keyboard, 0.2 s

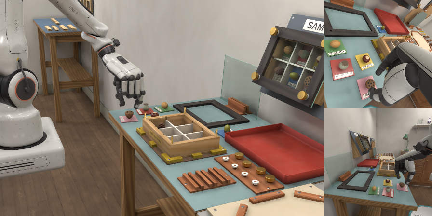R -119 487 1439, 0 100 -1, 87 0 -50, 23, tips 21 36 176, 22 98 178, 9 61 105, -14 57 94, -30 56 84. Base. Camera 555, 0 33 94, 100 -1 0

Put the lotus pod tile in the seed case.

> f5 s1
